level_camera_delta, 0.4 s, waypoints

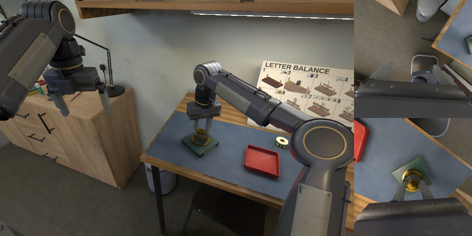R 93 410 472, 0 100 0, -97 0 -24, 38. L -260 263 386, 0 100 0, 100 0 3, 110. Base. Camera 499, 0 60 80, 100 0 0

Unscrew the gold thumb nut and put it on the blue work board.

R500500500501573500500 L500500500500500500500 B500500500
